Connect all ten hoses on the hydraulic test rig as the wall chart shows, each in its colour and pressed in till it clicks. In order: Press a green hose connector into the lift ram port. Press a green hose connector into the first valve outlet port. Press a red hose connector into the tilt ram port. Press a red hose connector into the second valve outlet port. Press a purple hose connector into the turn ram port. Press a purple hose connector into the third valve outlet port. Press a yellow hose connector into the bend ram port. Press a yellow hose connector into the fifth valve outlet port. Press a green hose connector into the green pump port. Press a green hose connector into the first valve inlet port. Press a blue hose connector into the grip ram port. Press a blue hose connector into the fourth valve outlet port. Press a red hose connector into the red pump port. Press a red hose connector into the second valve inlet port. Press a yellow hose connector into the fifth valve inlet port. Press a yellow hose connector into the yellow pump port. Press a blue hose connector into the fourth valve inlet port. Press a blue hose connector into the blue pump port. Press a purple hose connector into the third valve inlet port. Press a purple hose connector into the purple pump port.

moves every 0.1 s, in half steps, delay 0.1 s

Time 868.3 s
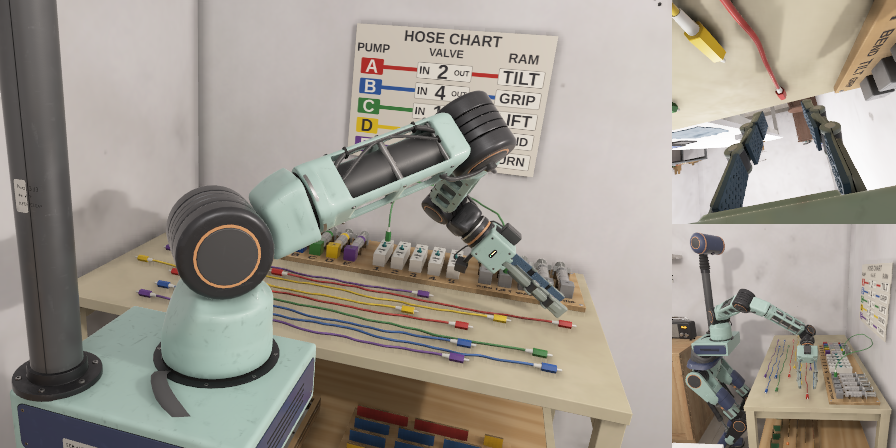C517 R610610496578557476529501596051e545526436

hold
R506506500500500500491
R510514499500498500478
R511524498
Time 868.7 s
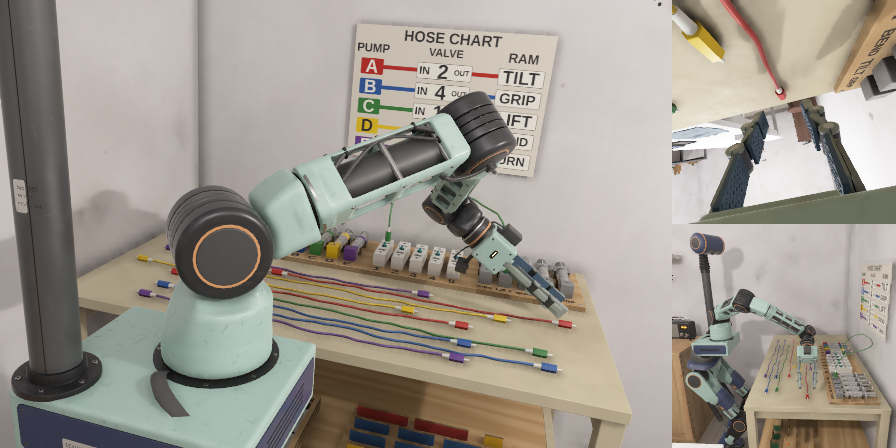C517 R611610496578557476529501596044e545526436

R513526496503500500486
R511522498
R507516496500498500500
R503514500
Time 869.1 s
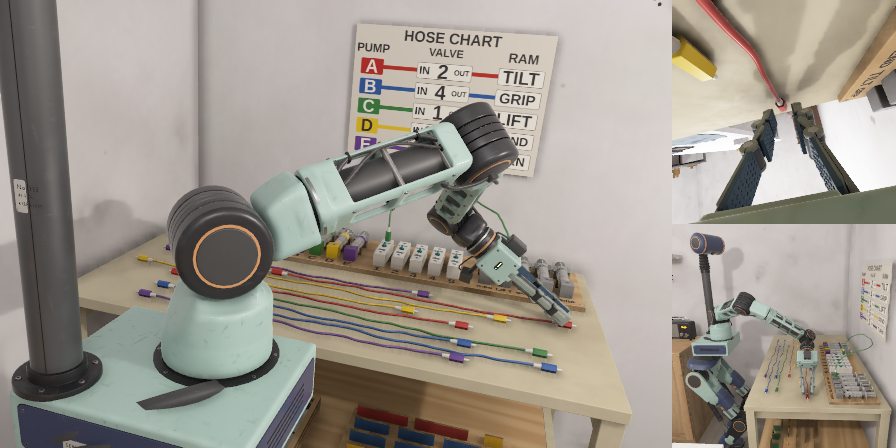C517 R613615495578558477529500596024e546529436

R500514500
R500510500
hold
hold
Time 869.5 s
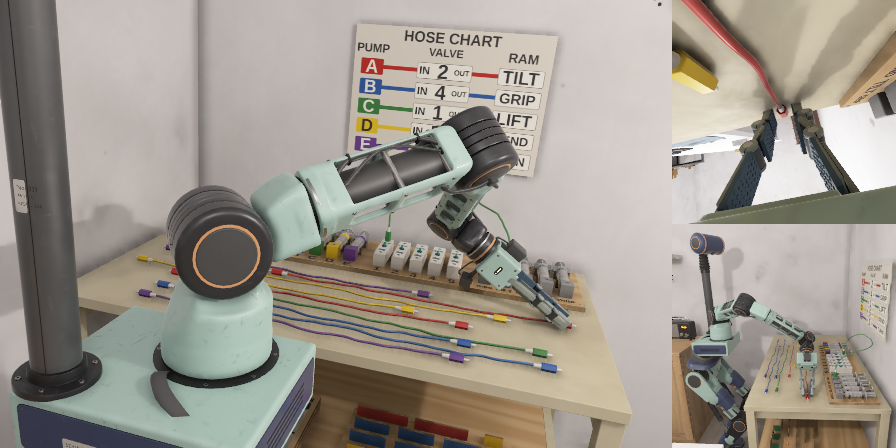C517 R613617495579558477528500596024e547531436

R500502500500500500476
hold
hold
hold
hold
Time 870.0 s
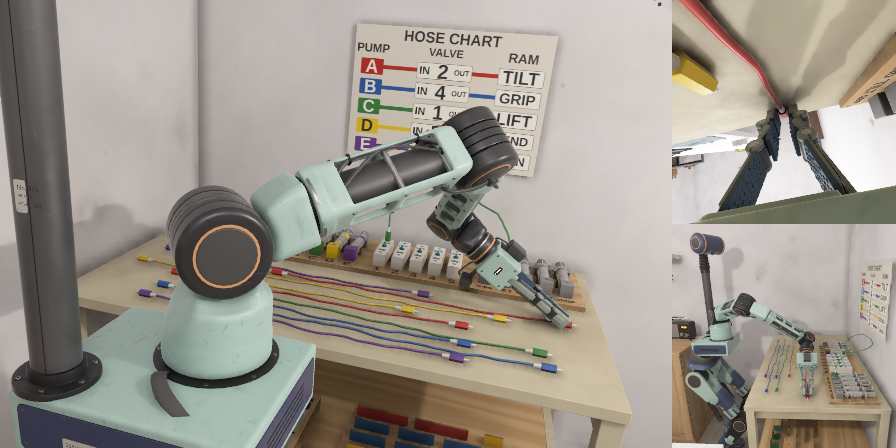C517 R613617495579557477528499596013e547531436

hold
R497488500507508505500
R493470501517514509500
R490446507528522516500
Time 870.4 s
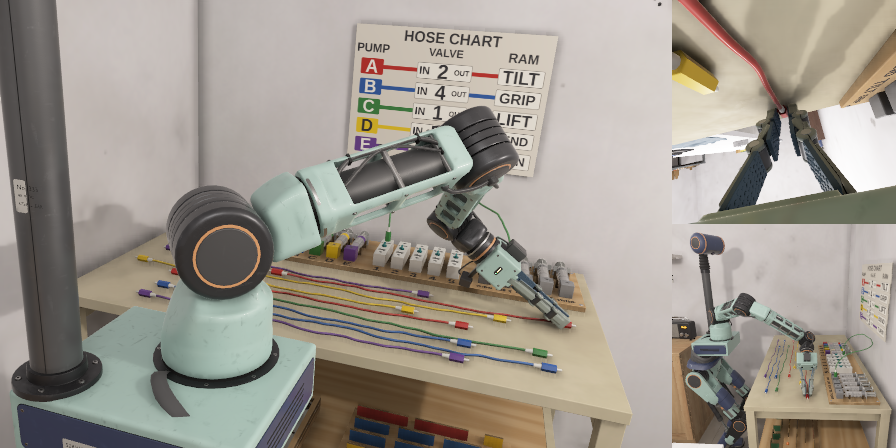C517 R613617495578559477530498595013e547530436

R488436508536528519500
R492442510537530520500
R497454508540532521500
R501462510540532521500
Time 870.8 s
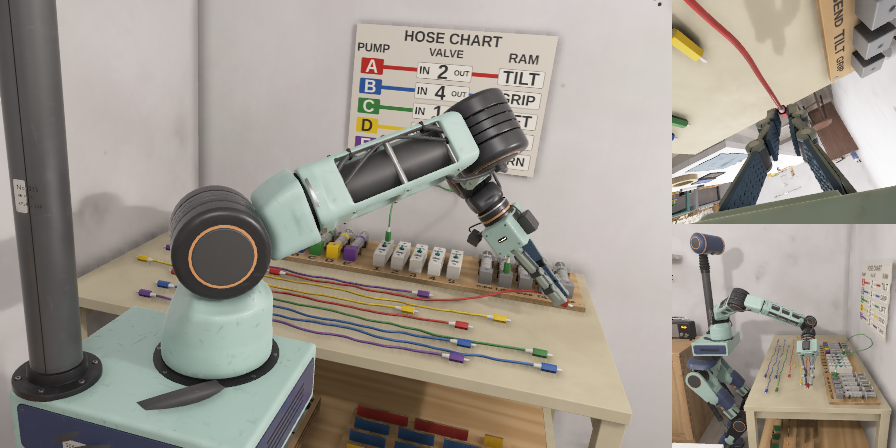C517 R611604496564574479549481585013e547524430

R501462510540532521500
R502464511539532522500
R504466513540532521500
R505468517540532521500
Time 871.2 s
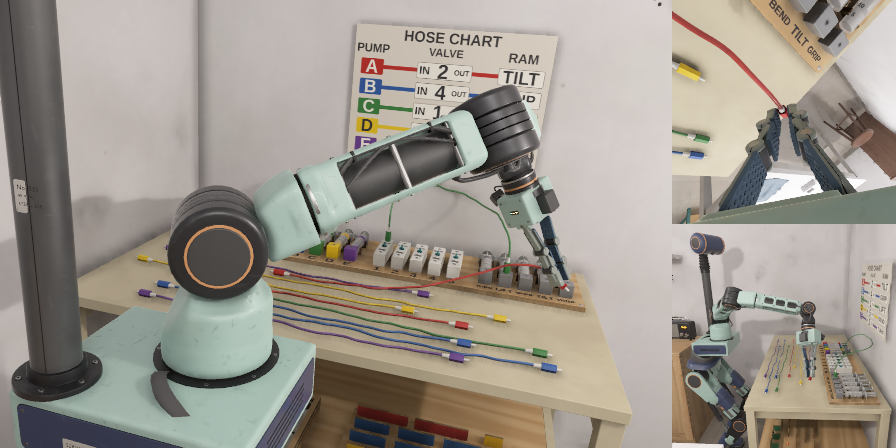C517 R611596499547588490572469562013e548522423

R506470522540530521500
R510480534540530521500
R515492546539532519500
R515500546537532520500
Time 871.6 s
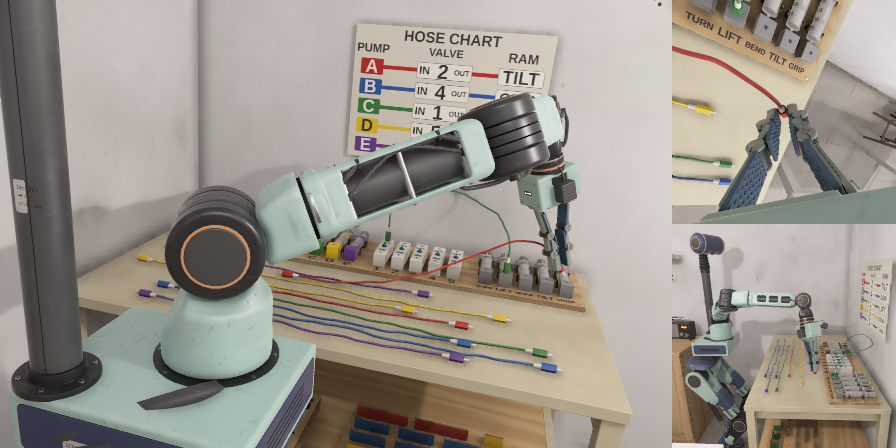C517 R612590504532595508588467533013e550524419

R512500540540530521500
R511500539541532519500
R512502540540532521500
R511506536536528519500e507516478
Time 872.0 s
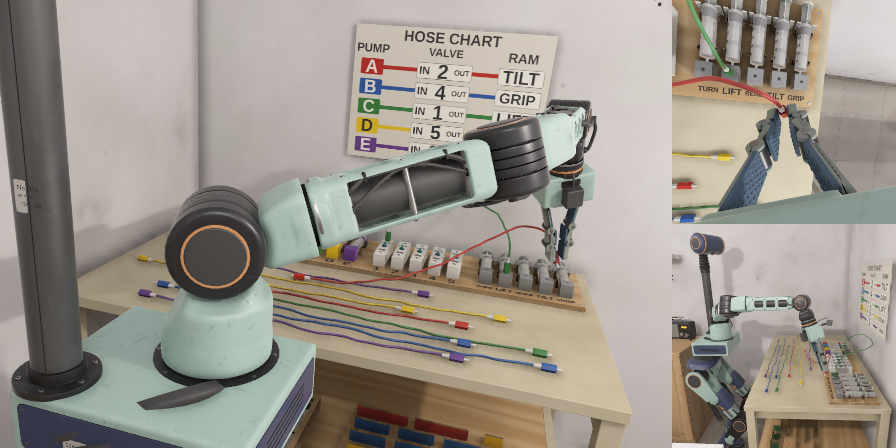C517 R615589513521593530597478502013e553531419

R510510529533526516500e506506473
R507522526528522513500e505506479
R507536526522516510500e506514489
R506542522518512508500e506516492
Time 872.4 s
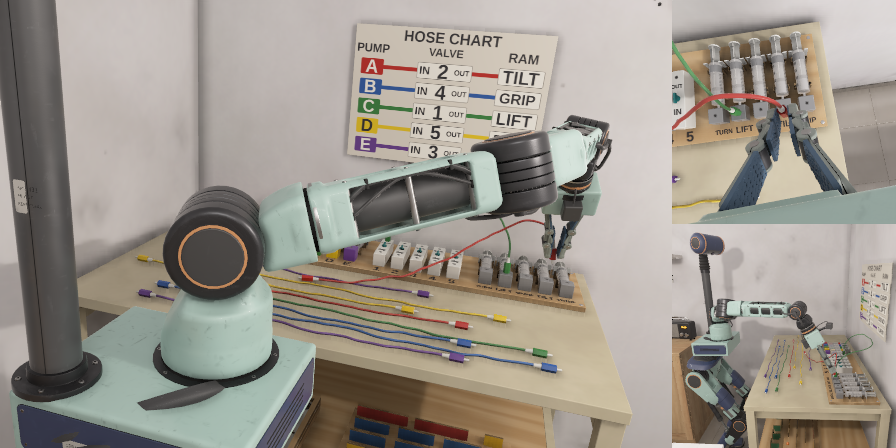C517 R617592520517586548597493479013e554533415

R504538513514510506500e505510493
R503524506508506503500e502502496
hold
hold
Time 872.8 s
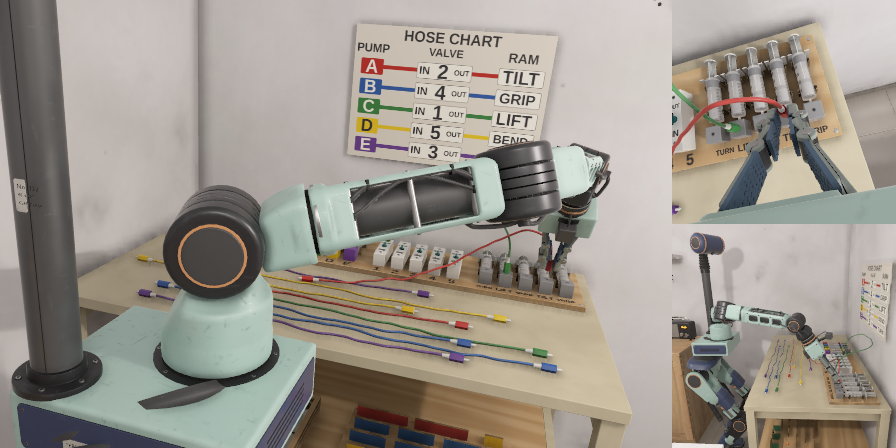C517 R618600524516582555596500471013e555536414

hold
hold
hold
hold
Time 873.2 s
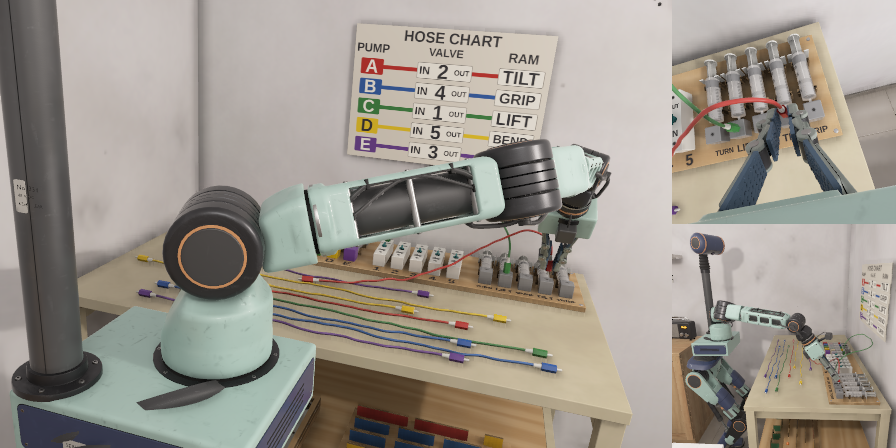C517 R618600524516582555596500472013e555536414

hold
hold
hold
R500508500
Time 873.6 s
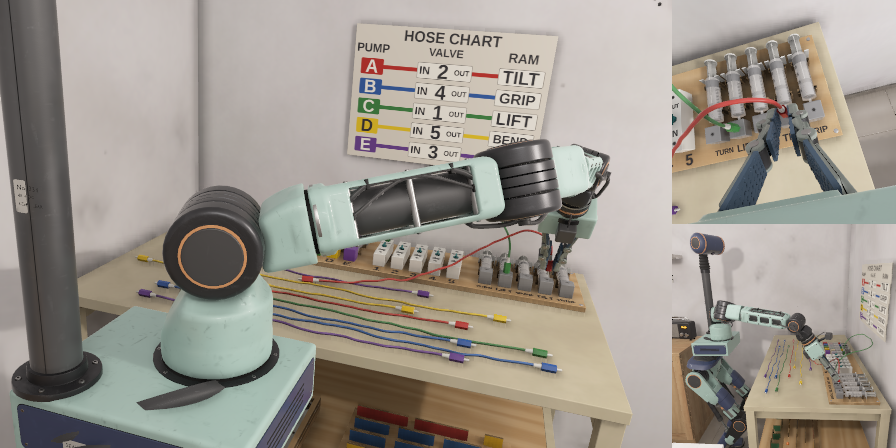C517 R618600524516582555596500472013e555536414

R501514499
R501514499e499496501
R501510499e497488506
R500510500e498496504
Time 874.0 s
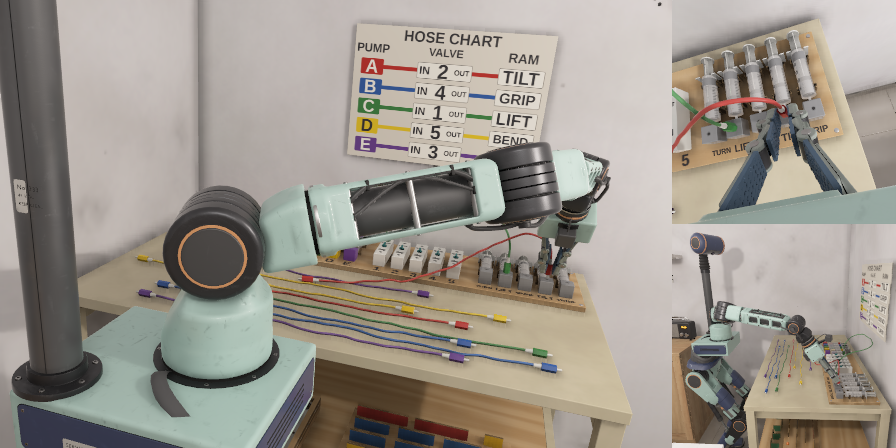C517 R618602523516582555596500472013e555536414

R500512500
R499518499
R500520497
R500526497
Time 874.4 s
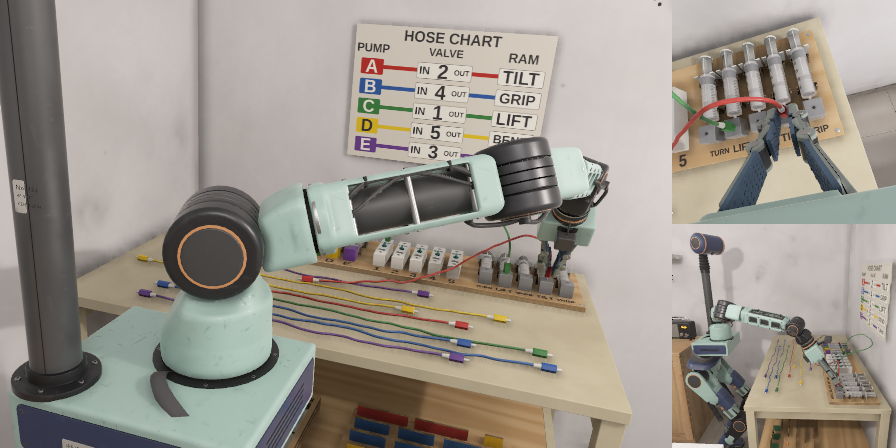C517 R618603524517581556596500472013e555535414

R500528497497500503500
hold
hold
hold
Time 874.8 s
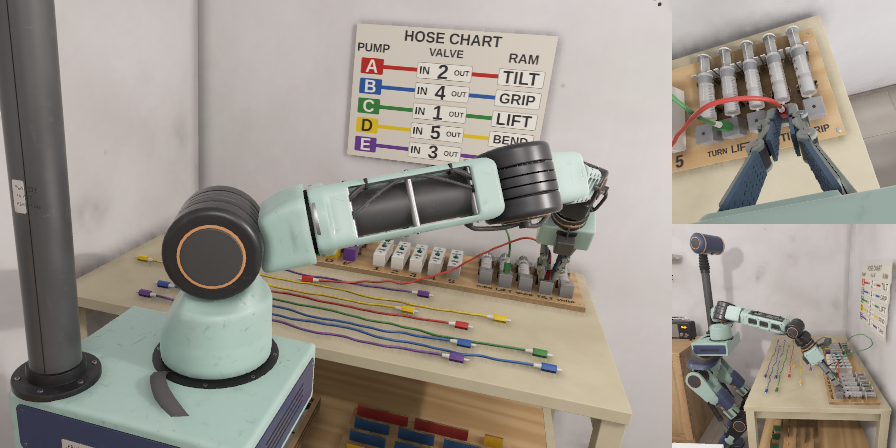C517 R618605523517581557596500472013e555536413

hold
R500508500499500501500
R500498500500500500500
R500496500
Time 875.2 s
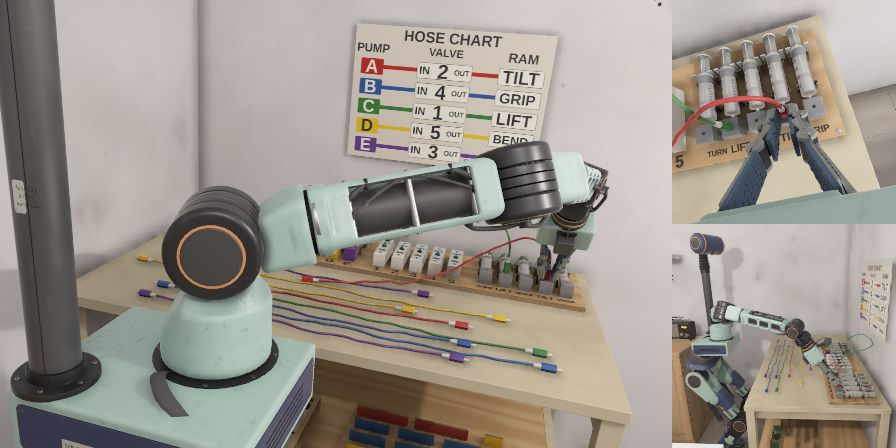C517 R618605523516581557596500472013e555536413

hold
hold
R500498500500500500515
hold
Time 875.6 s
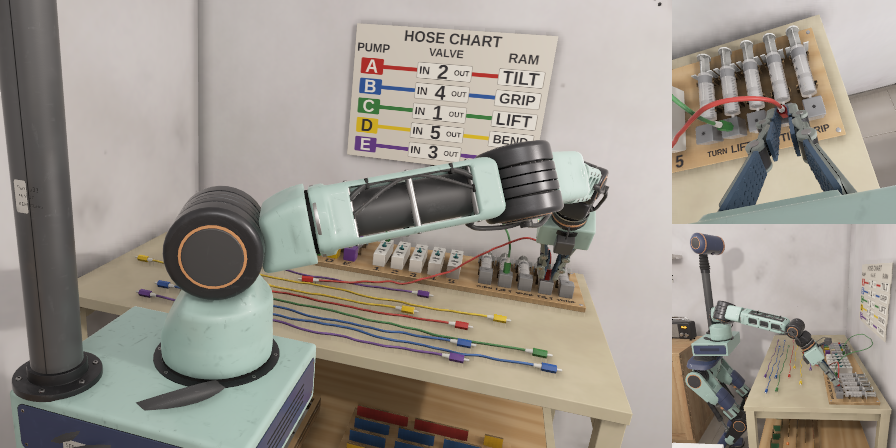C517 R618605524516581556596500472013e555536413

hold
hold
hold
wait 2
R495480486498502504500
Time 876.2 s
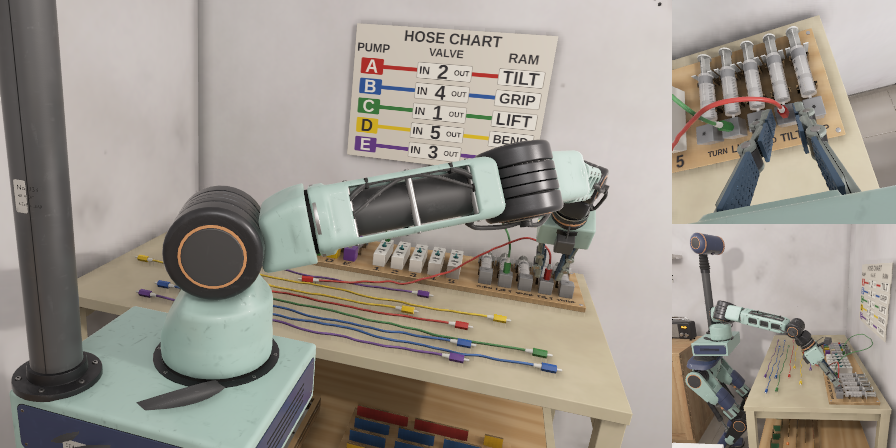C517 R618605524516581556596500472028e555536413

R489454473494508511500
R469428463488514516500
R445418466482516525505
R421420472477520531500
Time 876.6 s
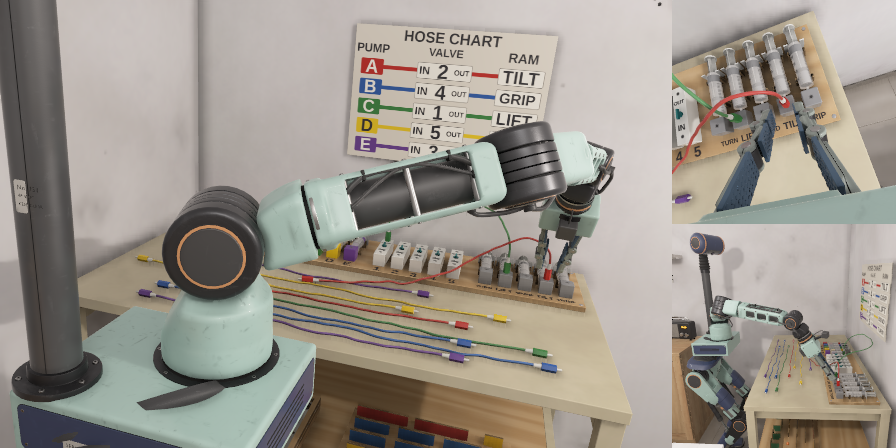C517 R615596518514584552594506466028e553528411

R400430482475526536508
R386452495474526537500
R378468505473526538503
R373484515473526538500
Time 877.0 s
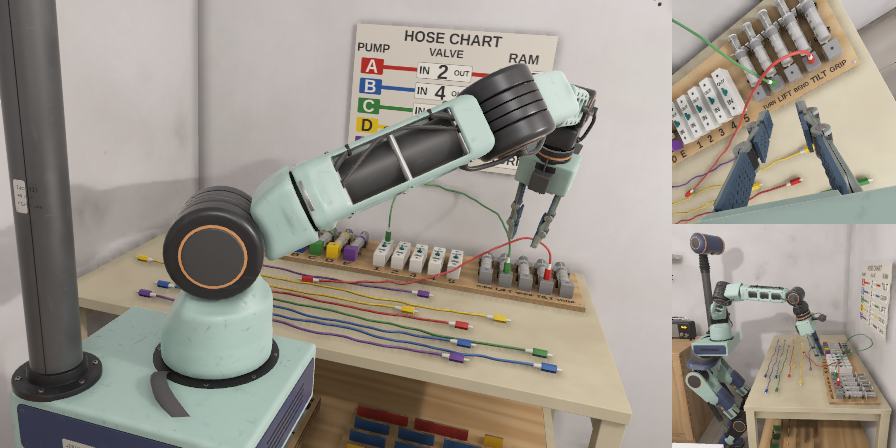C517 R595581514500594535583520448036e547515415

R372494519473526538500
R373500520474524537500
R374502522474524537506
R371500522474526537500
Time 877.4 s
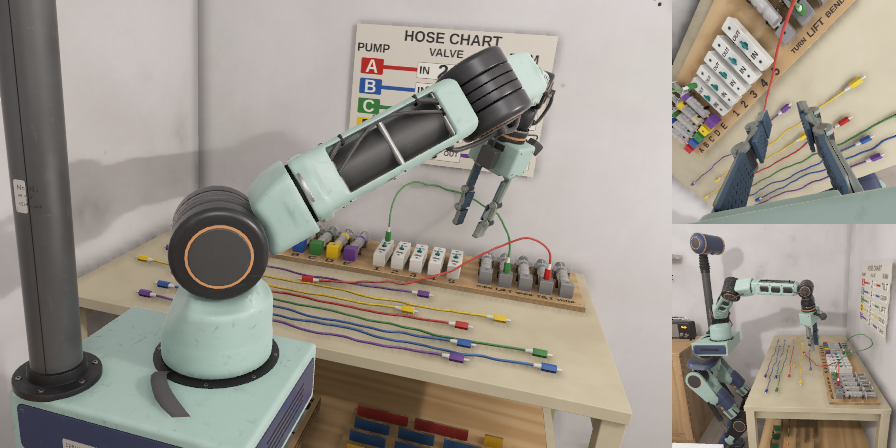C517 R568579517479596518564527428039e543512425

R371500522474526537503
R374500519474524537500
R374502522475526538503e493512534
R374514522475526538500
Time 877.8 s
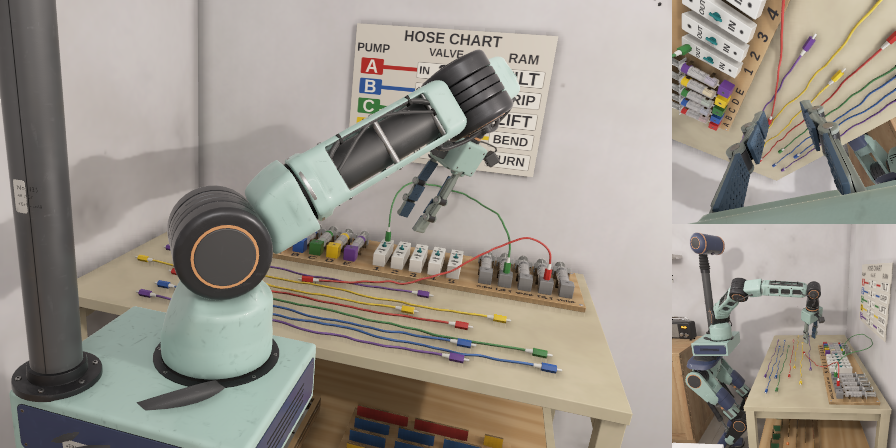C517 R540579521457590506541526413047e540514434

R383530519475526538500
R397556517474528537500
R409578515474528537500
R426582513477526537500
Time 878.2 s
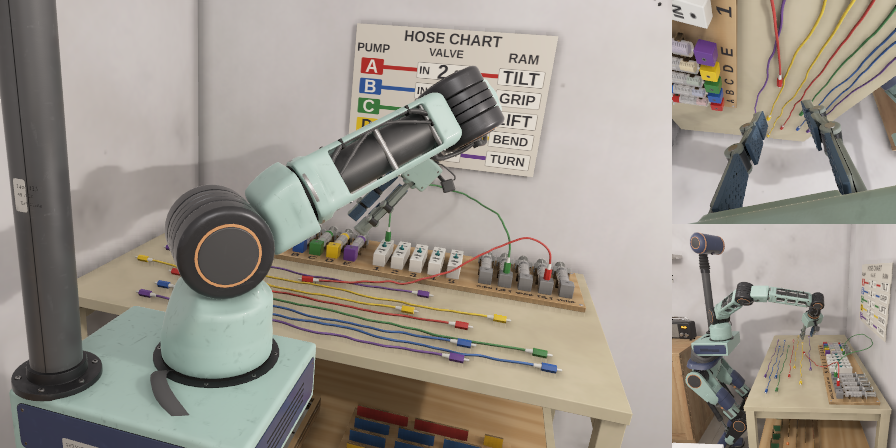C517 R515586525435576501516515403050e541520439

R443576511480522532500
R460564506488514519500
R469556504495508510500
R477548502498504504500
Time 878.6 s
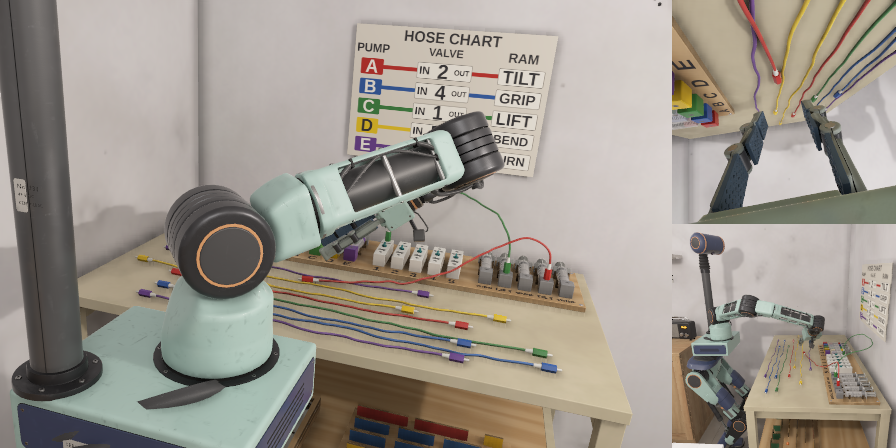C517 R501602527420560501499501400050e545534442

R484542501497504503500
R493526501
R497508500
hold
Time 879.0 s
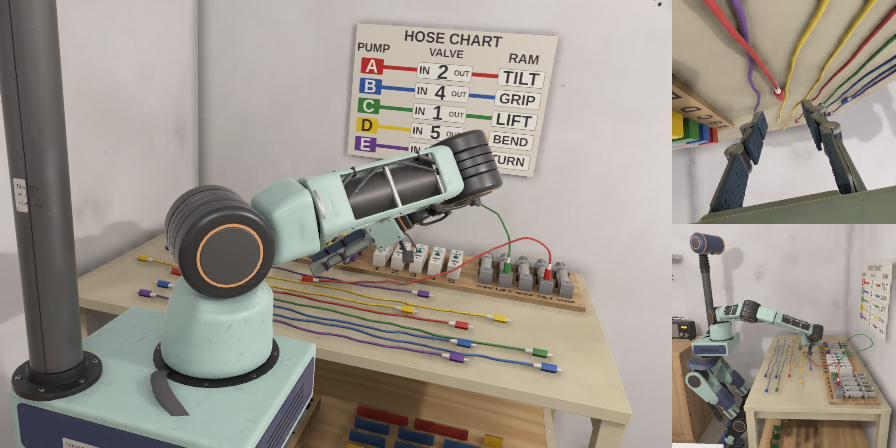C517 R498610527418558502497499400051e545539443

hold
R499506501496500501490
R496512501490502501475
R491518502484504503500
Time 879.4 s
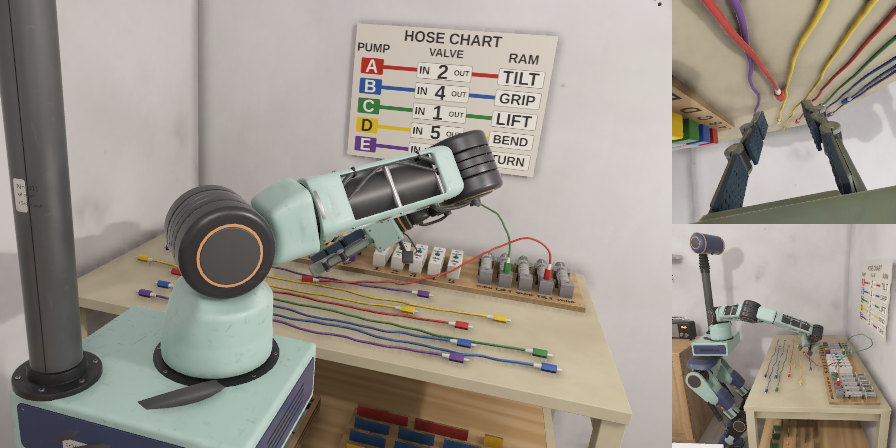C517 R498611527418558502496498400048e545539444

R491520502481504503481
R491518502484502501500
R494512503492502500500
R497514500
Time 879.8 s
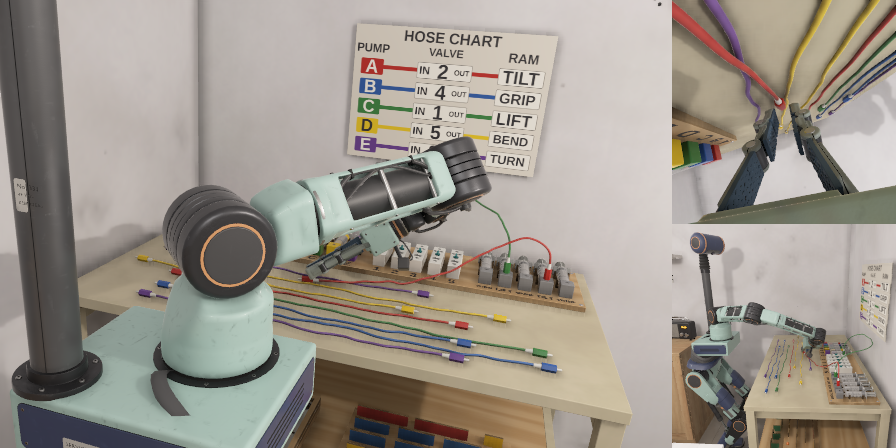C517 R496615528417556497494486401019e543542448

R500518500
R500512500499500501500
hold
R500504500499500499500
